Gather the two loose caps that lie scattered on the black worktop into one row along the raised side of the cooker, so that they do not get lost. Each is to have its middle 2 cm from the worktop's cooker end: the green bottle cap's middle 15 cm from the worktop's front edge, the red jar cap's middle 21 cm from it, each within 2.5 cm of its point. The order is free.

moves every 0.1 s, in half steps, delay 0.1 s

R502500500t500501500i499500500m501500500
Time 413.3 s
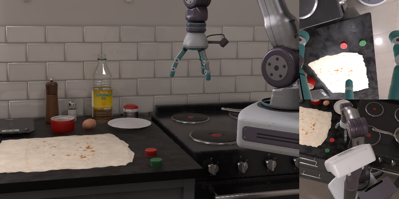C511 R536555630500600500449500414119t500431623i559534623m441534623e570473591

R494506497500498500500t500512500i490494500m510494500
R485514490500496500500
R470528483500494500500t500511500i491495500m509495500
R455544473500492500500t500507499i491495499m509495499
R445562466500490500500t500506500i491495500m509495500
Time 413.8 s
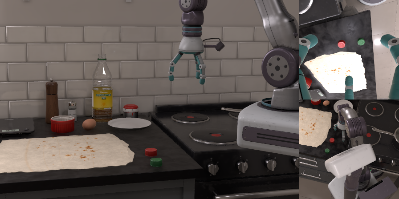C511 R531559627500600500452500412099t500444623i549528624m451528624e568473592

R442574463500490500500t500505500i491495500m509495500
R443582466500490500500t500505500i490494500m510494500
R447588468500490500500t500506500i490494500m510494500
R453592473500488502500t500507500i490494500m510494500
R458594475502488502500t500508500i496498500m504498500
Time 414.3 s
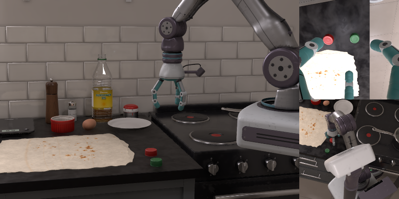C511 R517579618501600500460500408072t500453623i535520623m465520623e553482595

R464596478502490502500t500508500i496498500m504498500
R470594481500490502500t500508500
R475586485500490500500t500502500i494497499m506497499
R481572490500490502500t500511498i483490495m517490495
R489554493500490502500t500505499i494497499m506497499
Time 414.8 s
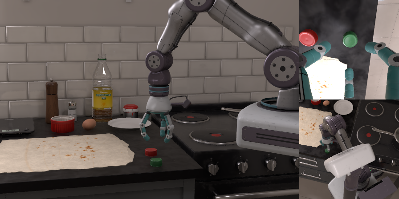C511 R508604613501600500470500405050t500464623i526515622m474515622e535499598

R494536495500492502500t500514497i488493496m512493496
R498520496t500498501i509505502m491505502
hold
hold
hold
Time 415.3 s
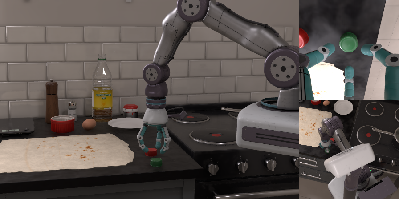C511 R506610612500600500473500404051t500467623i527516623m473516623e533503598

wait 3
R504498502
hold
hold
R504502500
R504514502
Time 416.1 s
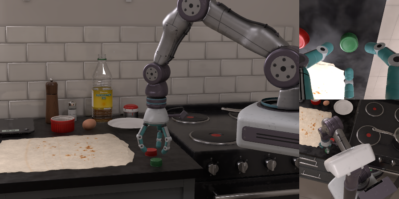C511 R507609612500600500473500404054t500466623i529517623m471517623e533503598

R506528503
R504536502
R504536500500498500500t500505500i496498500m504498500
R504528500
R504520500t500505500i496498500m504498500
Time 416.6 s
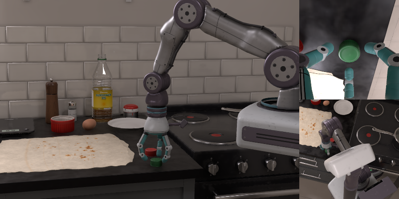C511 R507618612500600500474500404048t500470623i527515623m473515623e530509600

R502512500t500505500i496498500m504498500
Rt500505500i496498500m504498500
Rt500505500i496498500m504498500
Rt500505500i496498500m504498500
Rt500505500i496498500m504498500
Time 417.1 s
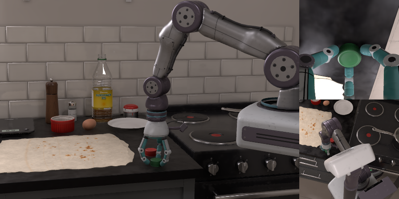C511 R507619612500600500474500404036t500477623i522513623m478513623e530511600

Rt500505500i496498500m504498500
Rt500502500i499499500m501499500
Rt500506497i492495497m507496497
R504498500t500511494i486492493m514492493
R504486502t500514493i482490491m517490491
R504472504
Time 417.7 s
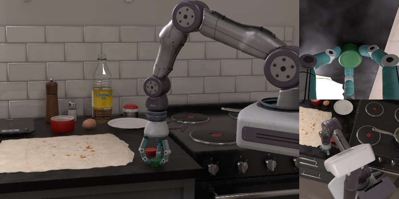C511 R507619612500600500474500404031t500479623i520512623m481511622e530511600

R509456511t500513495m516491493
R518448520
R532456540
R544470557
R554486574
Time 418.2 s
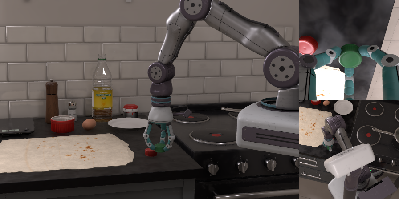C511 R511609618500600500474500404030t500480623i520512623m481511622e535503601

R558494581
R558502579
R552506572
R542516557
R532526542
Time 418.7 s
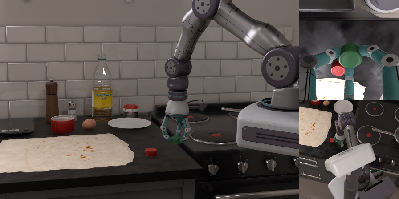C511 R526609638500600500474500403030t500480623i520512623m481511622e546503616

R518528522
R509524511
hold
hold
R502500498
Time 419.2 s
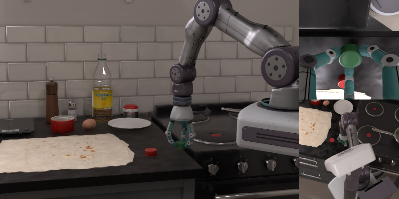C511 R528614641500600500474500404030t500480623i520512623m481511622e547507619

hold
hold
R502508500
R500516500
R500522502502502500500
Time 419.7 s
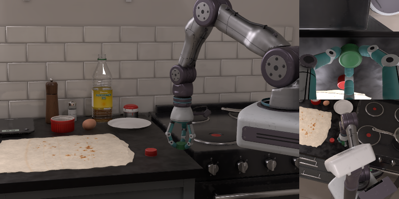C511 R528615641500600500474500404030t500480623i520512623m481511622e546508619

R502520502
R502514500
R502508500t500510496i487492494m512494495
R502504500500500500500t500503499i495497499m504498499
Rt500499500i501500500m499500500
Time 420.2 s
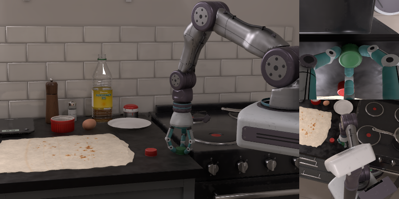C511 R528619641500600500473500404031t500479623i520512623m481511622e545511620

Rt500497500i503502500m497502500
Rt500495500i504502500m496502500
Rt500493500i505503500m495503500
Ri503502500m497502500
Ri501501500
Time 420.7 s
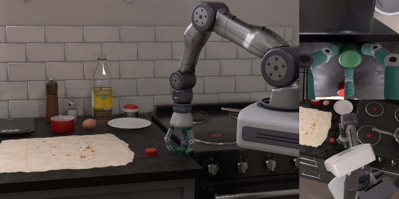C511 R528619642500600500473500404042t500473623i525514623m476514623e545511621

hold
hold
R502486500
R500470500
R496452498
R488444497t500494500i505503500m494503500
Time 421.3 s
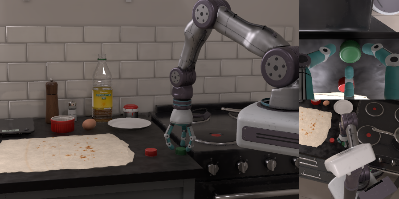C511 R528615642500600500473500404045t500471623i525515623m475514623e546509620

R469450493
R447464490
R429484488
R421498487
R427508488
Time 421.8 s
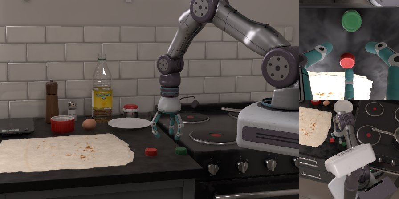C511 R516607639500600500473500404057t500465623i530517623m470517623e543505614

R441512489
R460512494
R476508495
R490504497
R498500500
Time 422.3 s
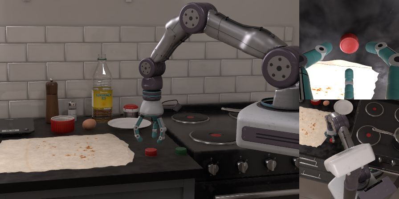C511 R503609637500600500473500404057t500465623i530517623m470518623e536512611

hold
hold
R504514502500498500500
R506530505
R504538504
R504538502t500505500i496498500m504498500
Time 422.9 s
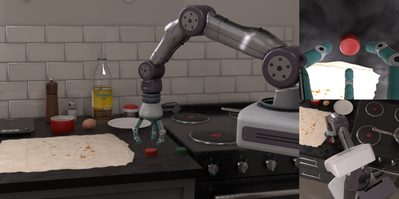C511 R503613638500600500474500404057t500465623i530517623m470518623e535516612

R504530500
R504522500t500505500i496498500
R502510500t500505500i496497500m504498500
R502504500t500505500i496497500m504498500
Rt500505500i496497500m504498500
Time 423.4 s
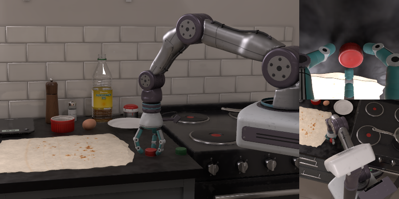C511 R503619638500600500474500404047t500470623i526515623m473515623e534520613

Rt500505500i496498500m504498500
Rt500505500i496498500m504498500
Rt500505500i496498500m504498500
Rt500501500i498499500m501499500
Rt500506498i492495497m507496498
R502498500t500511495i485492493m514492494
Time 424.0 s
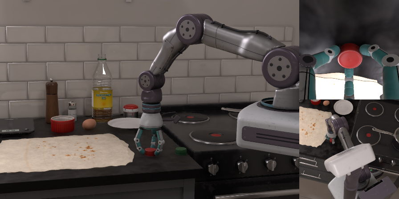C511 R503619638500600500474500404036t500477624i522513624m478513623e534520613

R502486500t500514494i482490491m518490492
R504470500
R513452507
R526446519
R544456539
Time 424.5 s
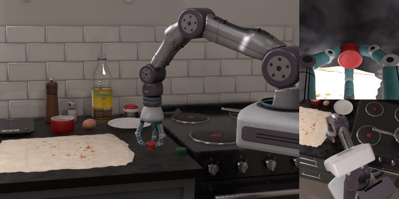C511 R506611639500600500474500404033t500478623i521512623m479512623e537513613

R561474553
R572490562
R572502562
R559514551
R544524537
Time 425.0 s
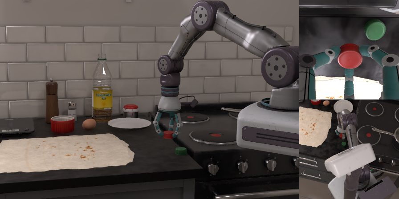C511 R520609652500600500474500404033t500478623i521512623m479512623e545510620

R526528521
R513524509
R504514500
hold
hold
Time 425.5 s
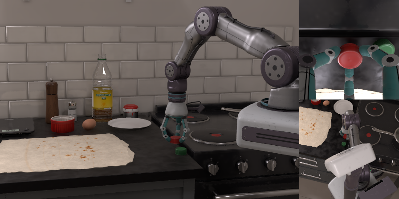C511 R525614656500600500474500404033t500478623i521512623m479512623e548515624

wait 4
R500500498
hold
hold
hold
R504508500
R504516500
R502520500
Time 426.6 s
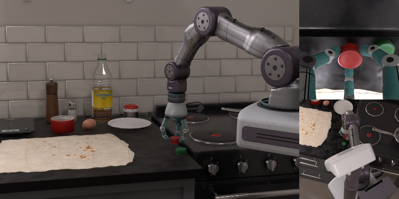C511 R525615656500600500474500404033t500478623i521512623m479512623e547516625

R502518500
R502514500
R502510498t500509497i487493495m513493495
Rt500503499i495497499m504498499
R502500500t500499500i501500500m499501500
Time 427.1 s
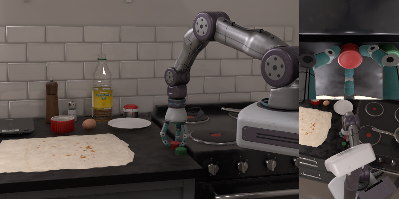C511 R525619656500600500474500404033t500478623i521512623m479512623e547519625

Rt500497500i503502500m497502500
Rt500495500i504502500m496502500
Rt500492500i505503500m495503500
Rt500494500i503502500m497502500
Rt500497500
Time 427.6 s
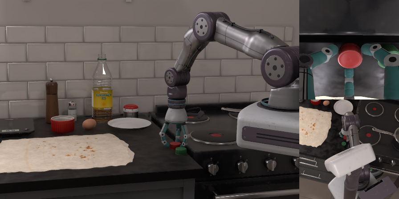C511 R525619656500600500474500404043t500473623i525514623m475514623e547519625

hold
hold
R502486498
R502470498
R502448500
R504432500t500494500i505503500m495503500
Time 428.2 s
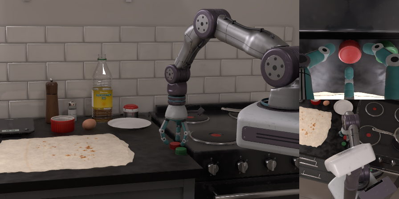C511 R525614656500600500474500404048t500469623i526515623m473515623e548514624

R504414500t500482500i516509500m485509500
R504404498t500471500i525515500m475514500
R502406498t500467499i526515500m474515500
R502420500t500478499i521512499m479512499
R502442500
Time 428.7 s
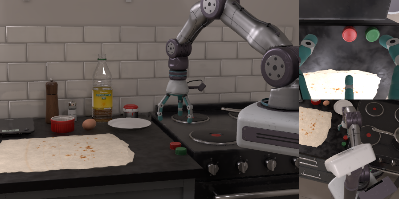C511 R525593656500600500474500404108t500438624i551530624m448530624e551502620

R502462500t500497500
R502482500
R502494500
hold
hold
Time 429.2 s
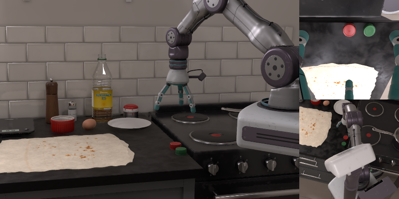C511 R525587656500600500474500404119t500431623i560535623m440535623e553498617

hold
hold
hold
hold
hold
